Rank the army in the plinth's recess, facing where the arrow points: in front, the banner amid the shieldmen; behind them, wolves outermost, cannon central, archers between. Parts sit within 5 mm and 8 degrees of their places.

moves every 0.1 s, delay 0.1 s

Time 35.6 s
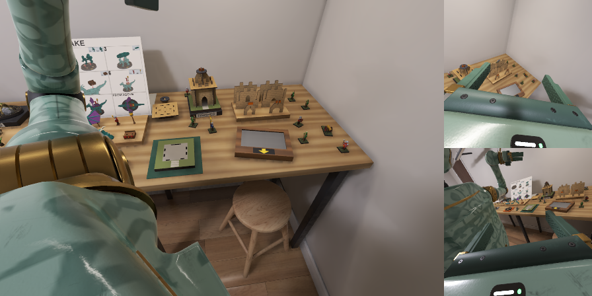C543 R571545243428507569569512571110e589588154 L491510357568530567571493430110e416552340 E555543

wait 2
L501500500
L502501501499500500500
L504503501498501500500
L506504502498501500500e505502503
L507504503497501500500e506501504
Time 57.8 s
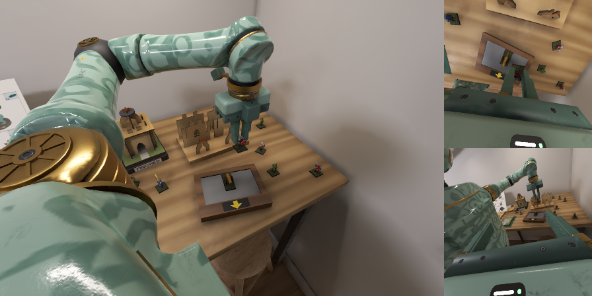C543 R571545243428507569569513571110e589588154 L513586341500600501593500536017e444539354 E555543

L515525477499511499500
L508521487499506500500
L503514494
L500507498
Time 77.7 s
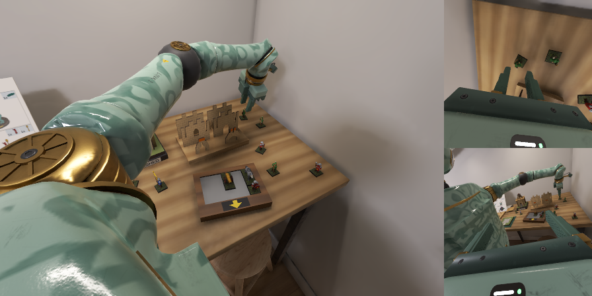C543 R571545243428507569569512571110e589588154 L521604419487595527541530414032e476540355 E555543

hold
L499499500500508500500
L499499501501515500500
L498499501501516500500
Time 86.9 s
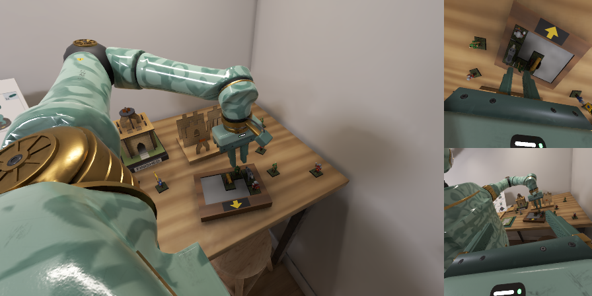C543 R571545243428507569569512571110e589588154 L512600344508600501410507458026e437537352 E555543

L547485505497497500500e546484511
L553490505497496500500e554486508
L555496506496496500500
L556499506496496499500
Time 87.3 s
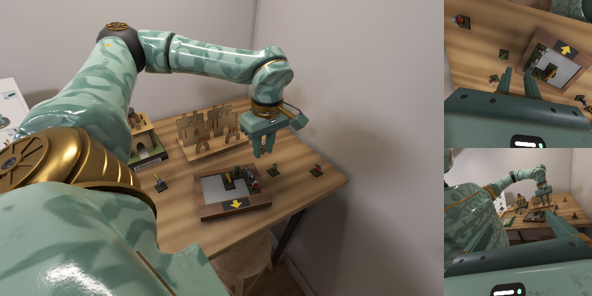C543 R571546243428507569569512571110e589588154 L532595347507600496412504453026e459531356 E554543

L555504506496496499500
L555507506496497499500
L553512506497497499500
L548516506497497499500
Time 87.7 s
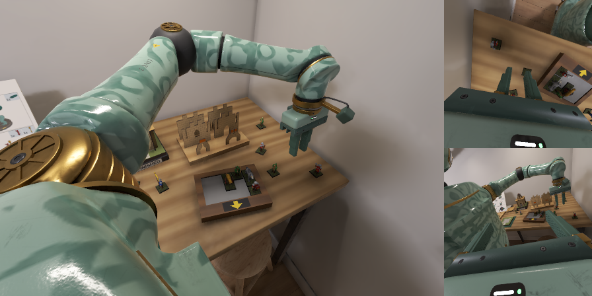C543 R571546243428507569569513571110e589588154 L557597349507599490414501448026e483533353 E555543

L535519504498497499500
L521519503499498499500
L509515502
L503510501
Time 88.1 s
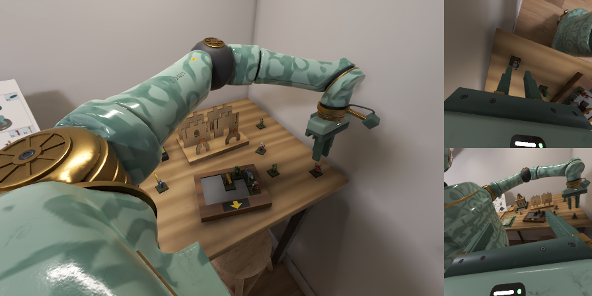C543 R571546243428507569569513571110e589588154 L570605351508599487416499446026e495539349 E555543

hold
L500502500
hold
L499500500
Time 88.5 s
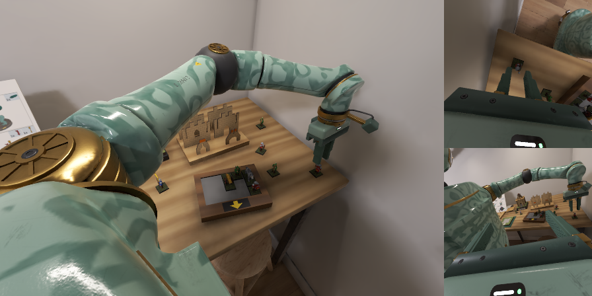C543 R571546243428507569569512571110e589588154 L571607351508599487416500445026e495539349 E555543

hold
hold
L499507499500505500500
L499514499500510500500
L499514499500508500500
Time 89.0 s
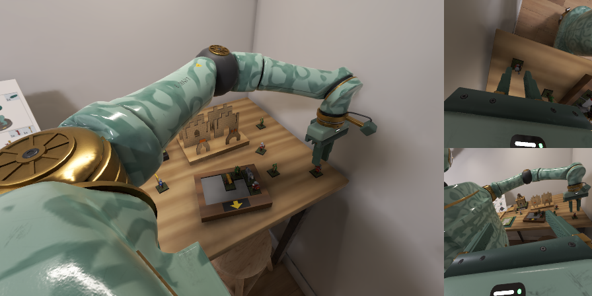C543 R571546243428507569569512571110e589588154 L570610351508599487412500452026e496541349 E555543

L500510498
L500508498
L501508498
L500506499
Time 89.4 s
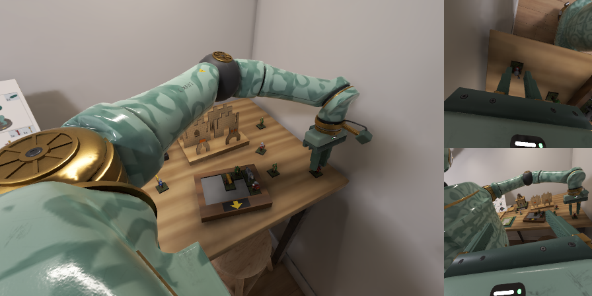C543 R571546243428507569569512571110e589588154 L571615350507599486411500454026e497543348 E555543

L500503500
hold
hold
L499500499500500500483
hold
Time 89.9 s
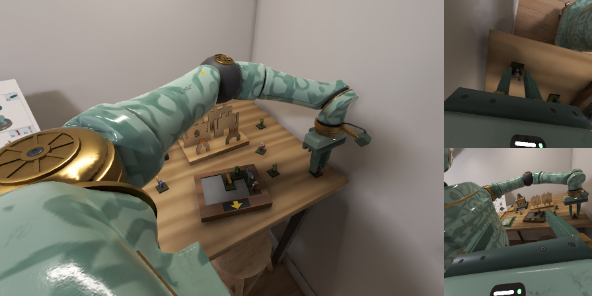C543 R571546243428507569569512571110e589588154 L571615350507599486411500454026e497544348 E555543

hold
L500499500
hold
hold
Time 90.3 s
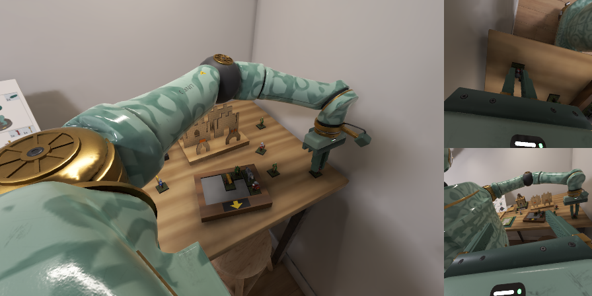C543 R571546243428507569569512571110e589588154 L571615350507599486411500454014e497544348 E555543

hold
L499489500500500500508
L498479499500499500500
L494472497500496500500
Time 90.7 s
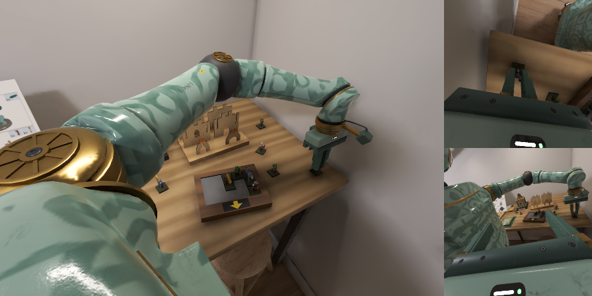C543 R571546243428507569569513571110e589588154 L570611350507599486412500453014e496541349 E555543

L487470495500492500500
L474470491500483500500
L461472486499475500500
L453478483499470500500
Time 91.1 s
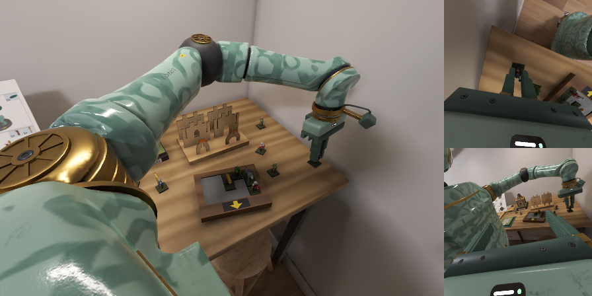C543 R572546243428507569569513571110e589588154 L560599346511599489425501433014e482535354 E554543

L451484482499469500500
L451489481499468500500
L451493481499467501500
L451497482499467501500
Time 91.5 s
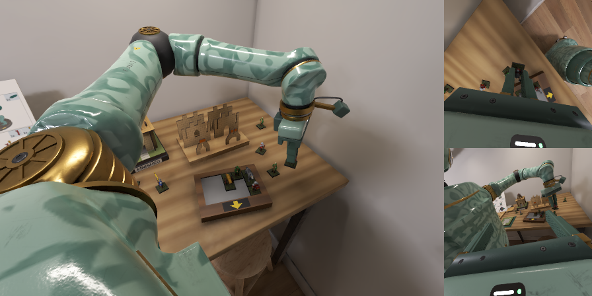C543 R572546243428507569569512571110e589588154 L539593338515599495465501406014e460534356 E555543

L450500482499467500500
L451504482499468500500
L453507482499469501500
L467508487500478501500
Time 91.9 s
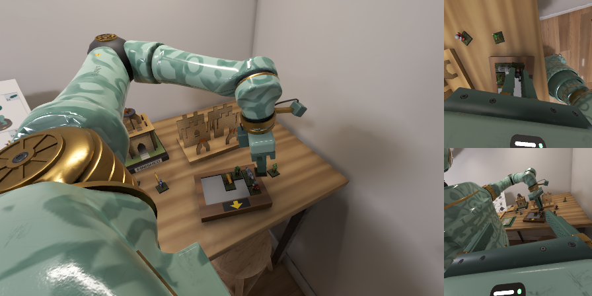C543 R572546243428507569569512571110e589588154 L518594331517599502512500401014e441537353 E555543

L481508493500488501500
L492507497499494501500
L497504499
hold
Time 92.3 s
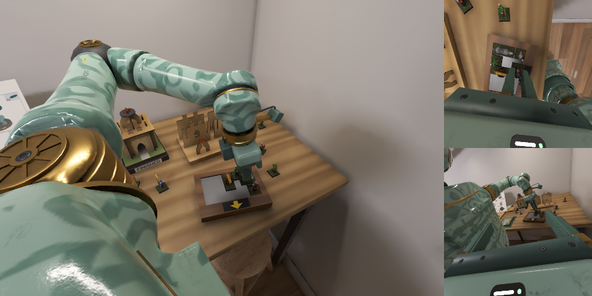C543 R571546243428507569569512571110e589588154 L513597329515599503524500403014e437539352 E555543

hold
hold
L500500500
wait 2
L500508499502500500504
L499517499503500500500
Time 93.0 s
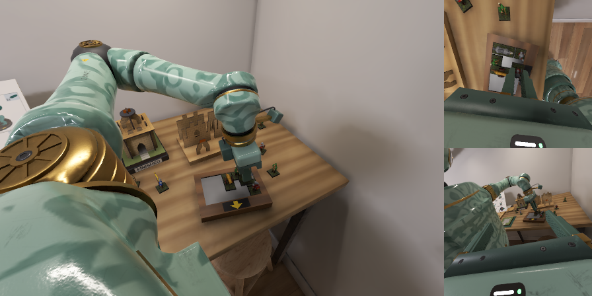C543 R571546243428507569569512571110e589588154 L513598329515599504524500403014e437539352 E555543

L499518499
L500516500501500500500
L500514500
L500513499
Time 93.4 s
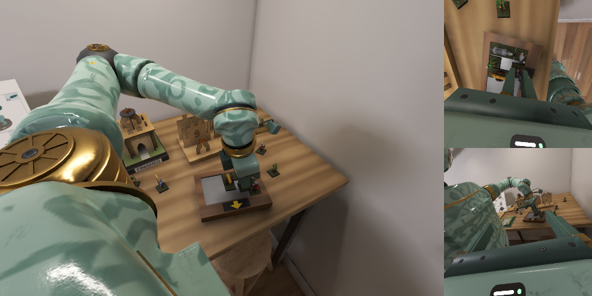C543 R571546243428507569569512571110e589588154 L513606329515599506524503403013e439541352 E555543

L499510500
L499507500
L500504500
L500502499
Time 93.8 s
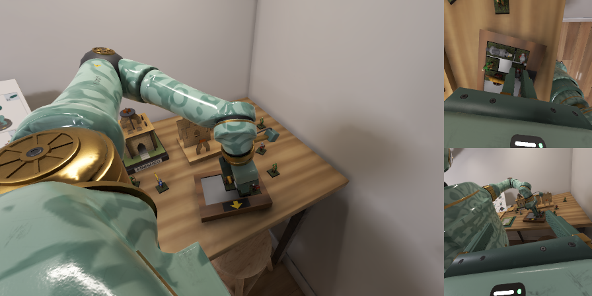C543 R572546243428507569569512571110e589588154 L513610329515599506524503403013e439542353 E555543

L501501498
L501500497
hold
L500501499
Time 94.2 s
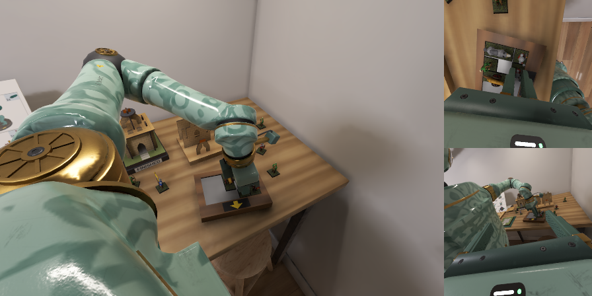C543 R571546243428507569569512571110e589588154 L513610328515599507524503403013e440543353 E555543

hold
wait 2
L500500499499500500510
L500500499499500500506
hold
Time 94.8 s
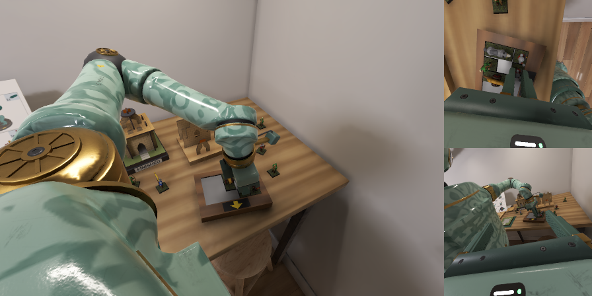C543 R572546243428507569569512571110e589588154 L513610328515599506524503403023e440543353 E555543

hold
hold
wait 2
L499488500
L499478500
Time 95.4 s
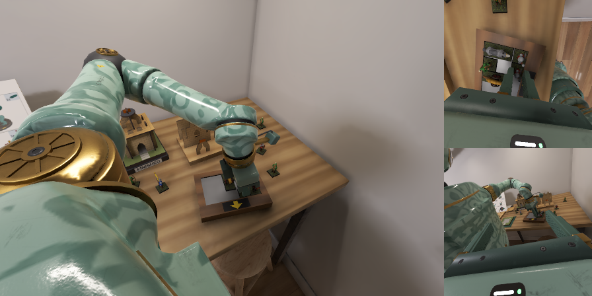C543 R571546243428507569569512571110e589588154 L513610328515599506524502403019e439542353 E555543

L501476502
L502479508500499500510
L506480525500498499500
L510481541500497498500
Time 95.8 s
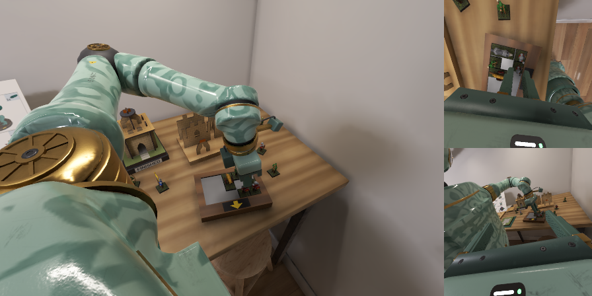C543 R571546243428507569569512571110e589588154 L514600331515599506525502403029e437540352 E555543

L513484551500496497500
L515489557501496497500e502495501
L515493560501496497500e508493503
L515496559501496497500e510497503
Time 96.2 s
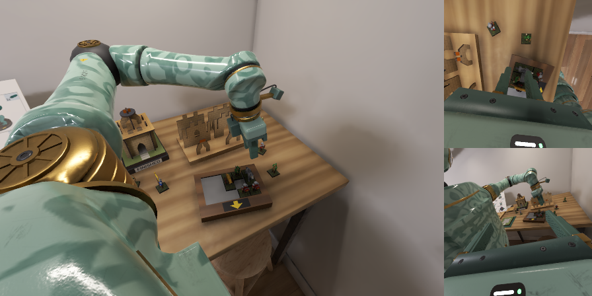C543 R571546243428507569569512571110e590588154 L520594354519598507530501405029e438537352 E555543

L516499560501495497500
L515502559501495497500
L515505559502496497500
L516508559502496497500
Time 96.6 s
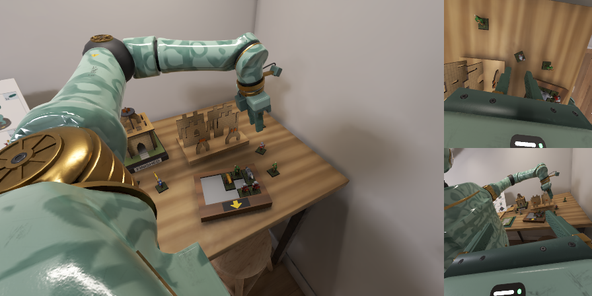C543 R571545243428507569569512571110e589588154 L527594380522597509537500407029e446537354 E555543

L515513558502496497500
L514517554502496497500
L510519539502497498500
L507519525502498498500
